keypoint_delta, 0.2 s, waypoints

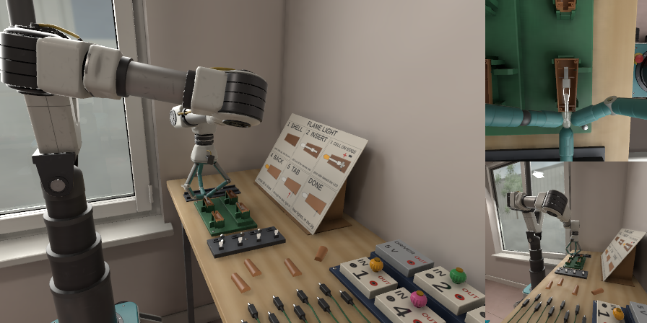R -122 481 964, -1 100 -7, -99 0 16, 10, tips 0 -10 167, 10 6 166, -10 6 167. Base. Camera 492, 0 33 95, 100 0 0

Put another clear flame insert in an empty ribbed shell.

R500501500504500499496500500t500498500i501500500m499500500 B500500500
